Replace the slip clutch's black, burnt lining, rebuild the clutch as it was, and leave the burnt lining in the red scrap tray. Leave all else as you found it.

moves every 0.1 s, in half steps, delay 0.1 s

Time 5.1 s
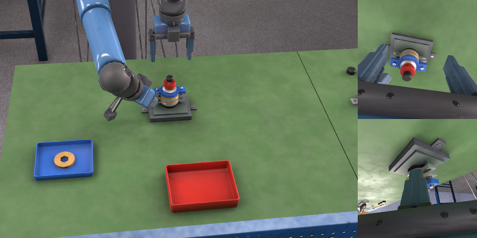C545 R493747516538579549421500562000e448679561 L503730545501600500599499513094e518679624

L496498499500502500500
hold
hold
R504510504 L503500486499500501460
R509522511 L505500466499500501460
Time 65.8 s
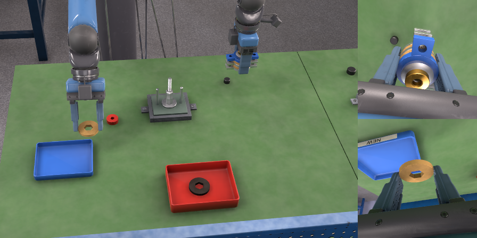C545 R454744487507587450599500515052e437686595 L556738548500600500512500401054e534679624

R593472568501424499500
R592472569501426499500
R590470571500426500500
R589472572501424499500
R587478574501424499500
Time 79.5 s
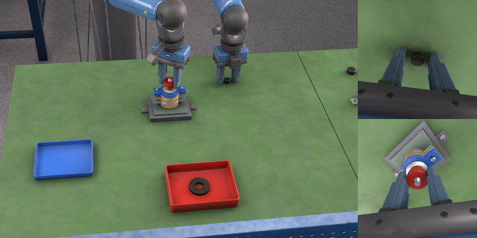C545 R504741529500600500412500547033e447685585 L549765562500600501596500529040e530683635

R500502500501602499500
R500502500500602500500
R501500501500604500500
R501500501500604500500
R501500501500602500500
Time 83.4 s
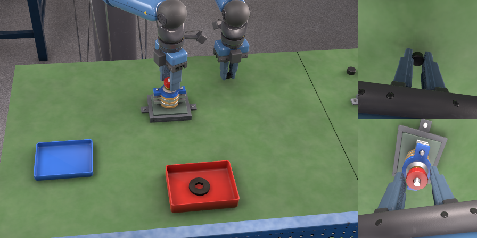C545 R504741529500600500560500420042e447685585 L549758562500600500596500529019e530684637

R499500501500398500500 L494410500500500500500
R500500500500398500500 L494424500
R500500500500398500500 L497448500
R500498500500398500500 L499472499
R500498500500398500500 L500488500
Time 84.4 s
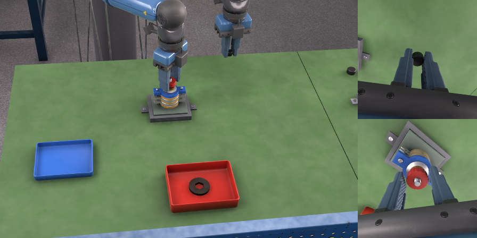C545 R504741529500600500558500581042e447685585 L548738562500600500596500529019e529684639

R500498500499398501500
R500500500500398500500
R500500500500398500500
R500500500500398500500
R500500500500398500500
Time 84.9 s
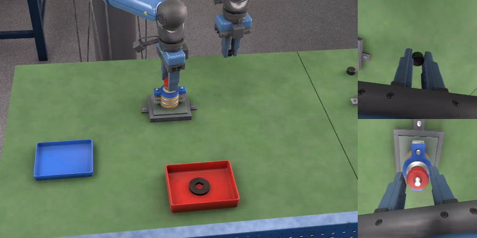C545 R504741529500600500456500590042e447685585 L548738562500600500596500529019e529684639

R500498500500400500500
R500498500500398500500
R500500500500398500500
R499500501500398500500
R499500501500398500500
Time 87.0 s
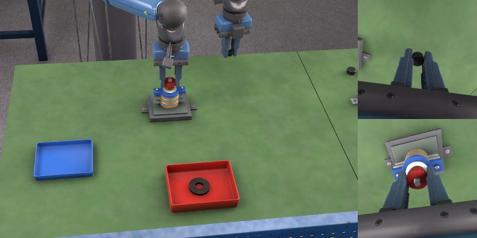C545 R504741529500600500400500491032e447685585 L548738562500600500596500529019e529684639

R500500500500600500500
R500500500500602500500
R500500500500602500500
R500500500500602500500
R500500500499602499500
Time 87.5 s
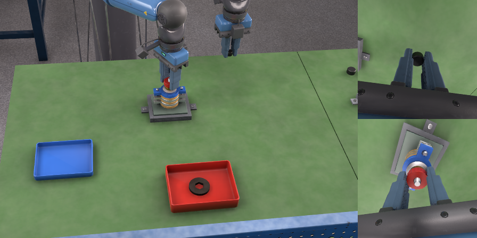C545 R504741529500600500445500584032e447685585 L548738562500600500596500529019e529684639

R500500500500602500500
R500500500500602500500
R500500500499602499500
R500500500500602500500
R500500500500602500500
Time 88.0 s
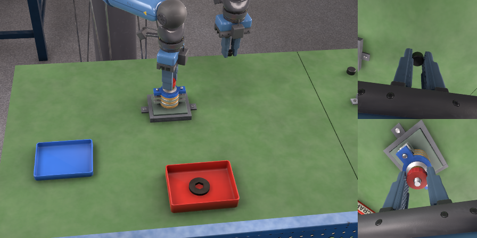C545 R504741529500600500539500592032e447685585 L548738562500600500596500529019e529684639

R500500500500600500500
R500500500500602500500
R500500500500602500500
R500500500500602500500
R500500500500602500500
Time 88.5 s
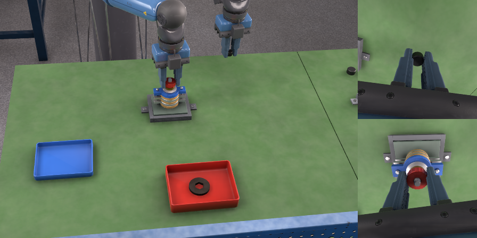C545 R504741529500600500598500519032e447685585 L548738562500600500596500529019e529684639

R500500500500602500500
R500500500500602500500
R500500500500602500500
R500500500500602500500
R500500500500602500500
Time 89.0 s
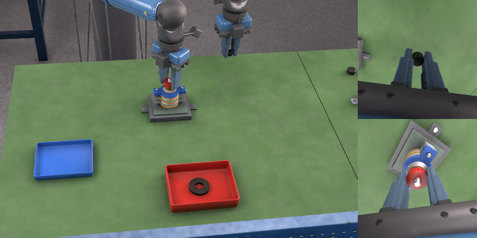C545 R504741529500600500570500428032e447685585 L548738562500600500596500529019e529684639

R500500500500600500500
R500500500500578500510
R500500500500538500500
hold
hold
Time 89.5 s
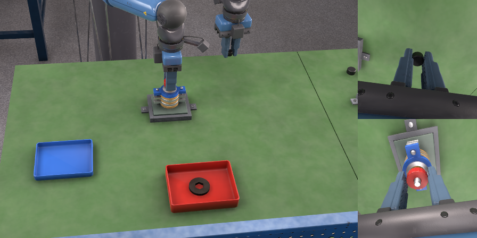C545 R504741529500600500512500401042e447685585 L548738562500600500596500529019e529684639

hold
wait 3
R500498500500456500500
R500498500500412500500
R500500500500400500500
R500500500500400500500
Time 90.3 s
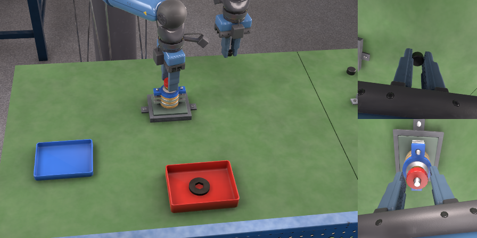C545 R504741529500600500544500410042e447685585 L548738562500600500596500529019e529684639

R500500500500398500500
R499500501500398500500
R499500501500398500500
R500498500500398500500
R500498500500398500500
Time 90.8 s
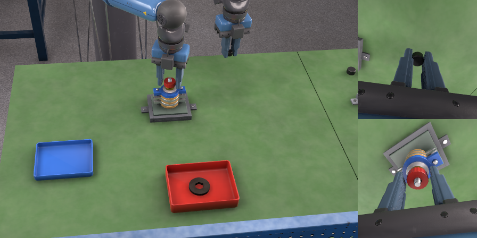C545 R504741529500600500599500486042e447685585 L548738562500600500596500529019e529684639

R500500500500398500500
R500500500500398500500
R500500500500400500500
R500500500500398500500
R500500500500398500500
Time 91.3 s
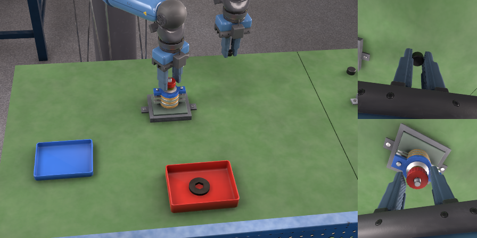C545 R504741529500600500567500575042e447685585 L548738562500600500596500529019e529684639

R500498500500398500500
R500498500500398500500
R500500500500398500500
R500500500500400500500
R500500500499400499500
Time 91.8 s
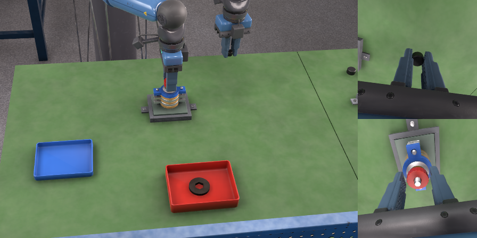C545 R504741529500600500474499597042e447685585 L548738562500600500596500529019e529684639

R500498503499398499500
R499498501500398500500
R500500500500398500500
R500500500500398500500
R500500500499398501500
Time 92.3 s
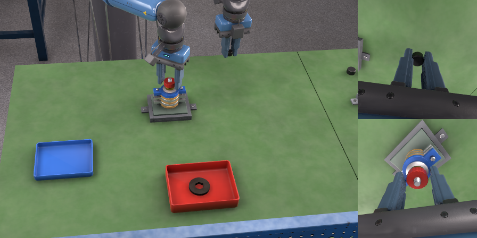C545 R504741529500600500406500533042e447685585 L548738562500600500596500529019e529684639

R500500500500398500500
R500500500500406500500
R500498500500442500500
hold
hold
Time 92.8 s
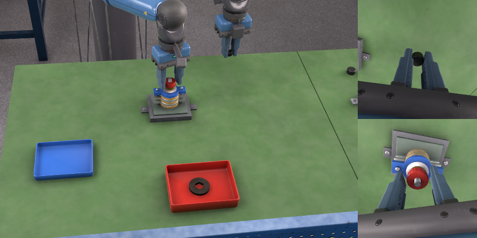C545 R504741529500600500413500452042e447685585 L548738562500600500596500529019e529684639

R500500500500500500460
R500500500500500500460
R500500500500500500460
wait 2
R500500500500500500467
R500500500500508500500
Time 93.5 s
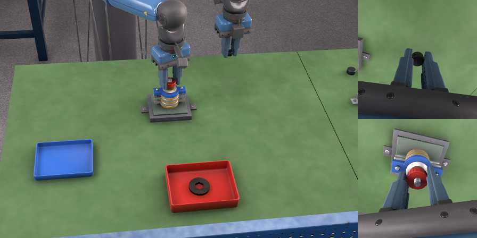C545 R504741529500600500413500451032e447685585 L548738562500600500596500529019e529684639

R500500500500544500500
R500500500500582500500
R500500500500598500500
R500500500500602500500
R500500500500602500500
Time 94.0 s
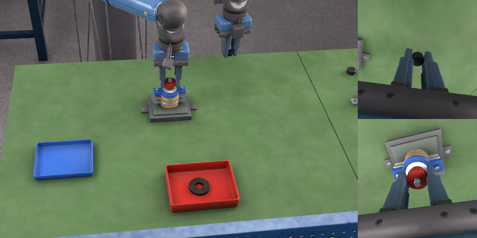C545 R504741529500600500400500501032e447685585 L548738562500600500596500529019e529684639

R500500500500602500500
R500500500500602500500
R501500501500602500500
R501500501500602500500
R500500500500602500500
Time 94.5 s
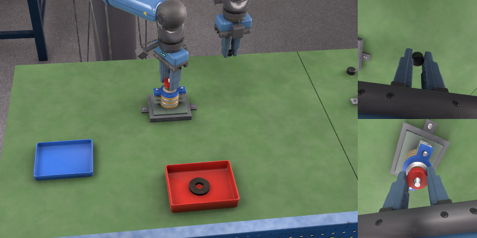C545 R504741529500600500445500584032e447685585 L548738562500600500596500529019e529684639

R500500500499602501500 L500500500
R500500500499600501500
R500500500500602500500
R500500500500602500500
R500500500500602500500
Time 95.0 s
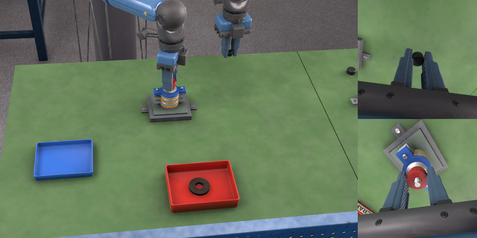C545 R504741529500600500539500592032e447685585 L548738562500600500596500529019e529684639

R500500500500602500500
R500500500500602500500
R500500500500602500500
R500500500500602500500
R500500500500602500500
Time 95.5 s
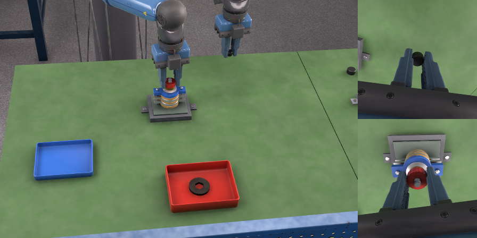C545 R504741529500600500598500519032e447685585 L548738562500600500596500529019e529684639

R500500500500600500500
R500500500500600500500
R500500500500602500500
R500500500500602500500
R500500500500602500500
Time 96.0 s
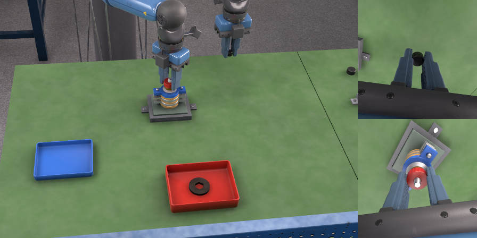C545 R504741529500600500570500429032e447685585 L548738562500600500596500529019e529684639

R500500500500594500510
R500500500500558500500
R500500500500520500500
hold
hold
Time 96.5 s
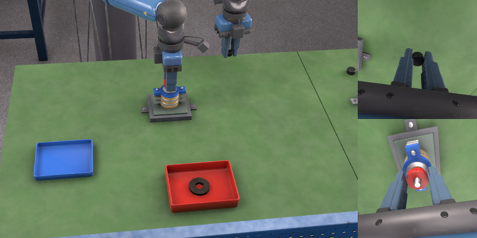C545 R504741529500600500512500401042e447685585 L548738562500600500596500529019e529684639

hold
R500498500500456500500
R500498500500414500500
R500500500500400500500
R499500501500398500500
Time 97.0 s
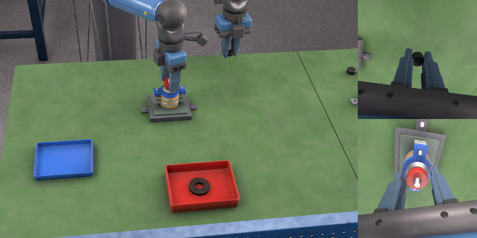C545 R504741529500600500552500415042e447685585 L548738562500600500596500529019e529684639

R499500501500398500500
R500500500500398500500
R500500500500398500500
R500498500500400500500
R500498500500398500500
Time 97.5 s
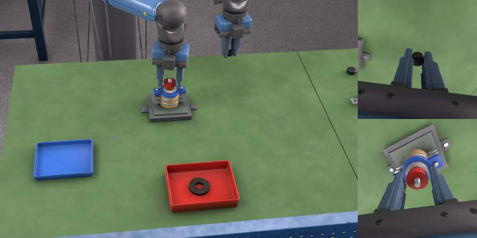C545 R504741529500600500600500496042e447685585 L548738562500600500596500529019e529684639

R500500500499398501500
R500500500499398501500
R500500500500398500500
R500500500500398500500
R499500501500398500500
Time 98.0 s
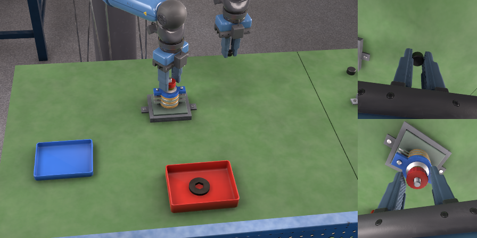C545 R504741529500600500559500581042e447685585 L548738562500600500596500529019e529684639

R499498501500398500500
R500498500500400500500
R500500500500400500500
R500500500500398500500
R500500500499398501500
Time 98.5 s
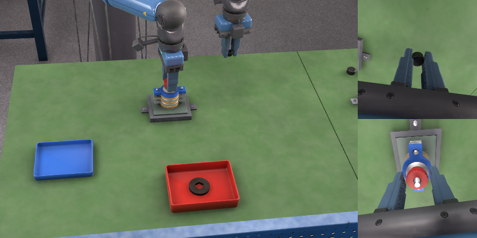C545 R504741529500600500465500594042e447685585 L548738562500600500596500529019e529684639

R500500500499398501500
R500498500500398500500
R500498500500400500500
R500500500500400500500
R500500500500398500500
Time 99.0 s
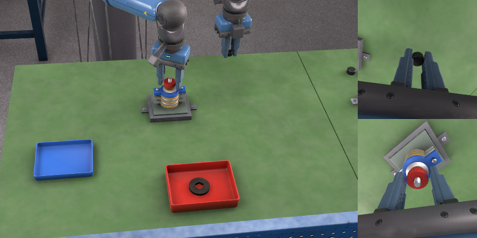C545 R504741529500600500403500524042e447685585 L548738562500600500596500529019e529684639

R500500500500398500500
R500498500500406500500
R500498500500442500500
R500500500500480500500
hold
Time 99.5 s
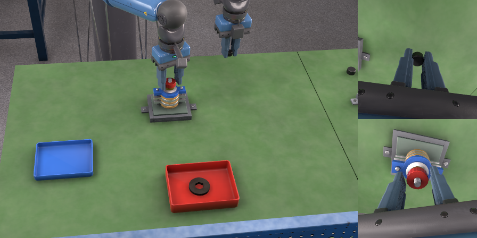C545 R504741529500600500413500451042e447685585 L548738562500600500596500529019e529684639

R499500501500500500460
R499498501500500500460
R500498500500502500460
R500500500500502500466
R500500500500508500500
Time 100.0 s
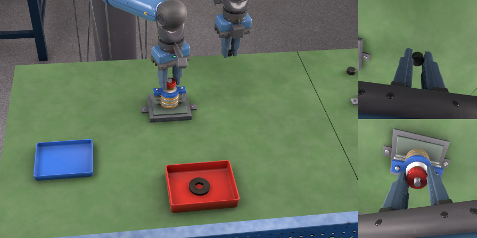C545 R504741529500600500413500451033e447685585 L548738562500600500596500529019e529684639

R500500500500542500500
R500500500500582500500
R500500500500600500500
R500500500500602500500
R500500500500600500500
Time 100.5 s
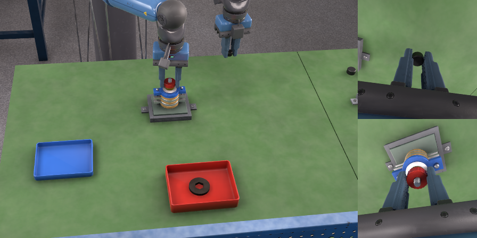C545 R504741529500600500401500511033e447685585 L548738562500600500596500529019e529684639

R500500500500602500500
R500500500500602500500
R500500500500602500500
R500500500500602500500
R500500500500602500500
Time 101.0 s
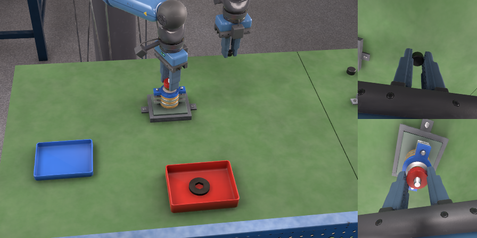C545 R504741529500600500454500589033e447685585 L548738562500600500596500529019e529684639

R500500500500602500500
R500500500500602500500
R500500500500602500500
R500500500500602500500
R500500500500600500500
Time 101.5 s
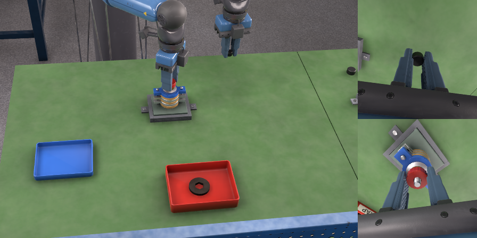C545 R504742529500600500548500588033e447685585 L548738562500600500596500529019e529684639

R500500500500602500500
R500500500500602500500
R500500500500602500500
R500500500500602500500
R500500500500602500500
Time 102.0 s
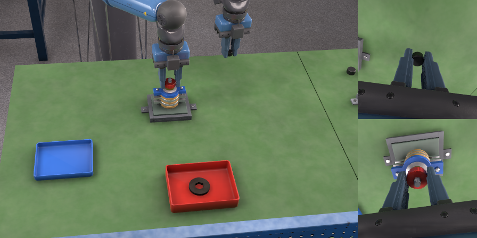C545 R504742529500600500600500509033e447685585 L548738562500600500596500529019e529684639

R501500501500602500500
R501500501500602500500
R501500501500602500500
R501500501500602500500
R500500500500600500500
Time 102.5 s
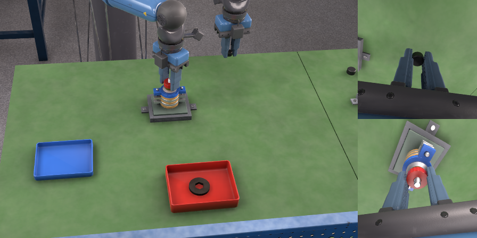C545 R504742529500600500562500422033e447685585 L548738562500600500596500529019e529684639

R500500500500594500510
R501500501500558500509
R501500501500520500500
R500500500
hold
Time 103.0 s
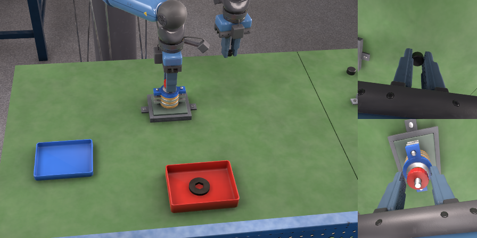C545 R504742529500600500512500401043e447685585 L548738562500600500596500529019e529684639

hold
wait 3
R500498500500456500500
R500500500500412500500
R500500500500400500500
R500500500500400500500
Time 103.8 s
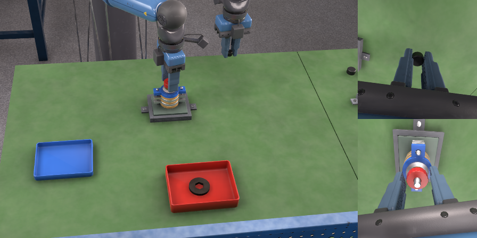C545 R504742529500600500544500410042e447685585 L548738562500600500596500529019e529684639

R500498500500398500500
R500498500500398500500
R499500501500398500500
R499500501500398500500
R500500500500400500500
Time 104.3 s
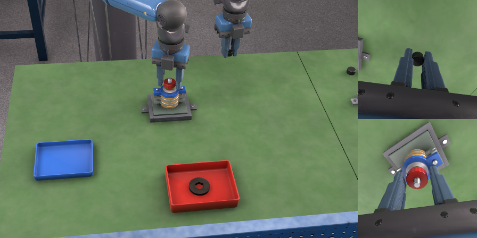C545 R504742529500600500599500487042e447685585 L548738562500600500596500529019e529684639

R500500500500398500500
R500500500500398500500
R500498500500398500500
R500498500499398501500
R500500500499400501500
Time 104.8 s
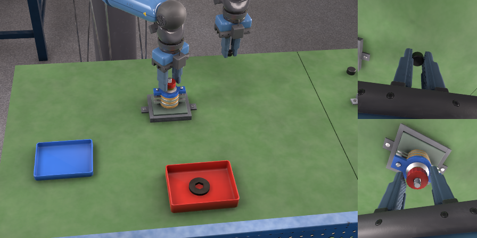C545 R504742529500600500566500575042e447685585 L548738562500600500596500529019e529684639

R500500500500400500500
R500500500500398500500
R500500500500398500500
R500500500500398500500
R500498500500398500500
